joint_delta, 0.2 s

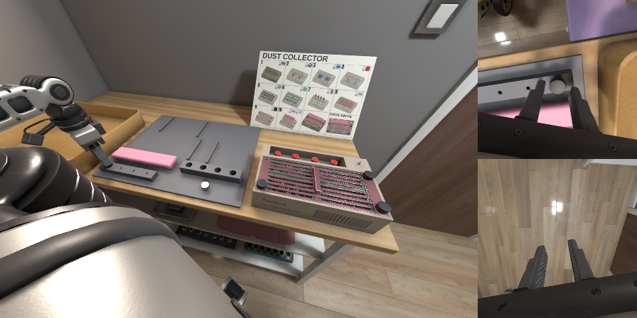R joints 131 71 -105 79 -82 116 -122, 398 -479 1091, 0 -1 -100, 77 64 0, 31. L joints 92 128 -94 104 88 -89 -22, 138 603 877, 0 0 -100, -2 100 0, 35. Torso joints 348. Base. Head 37 44. Camera 105 50 1225, 57 44 -69, 61 -79 0

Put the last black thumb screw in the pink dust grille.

L500499479501495520502500 B500500500
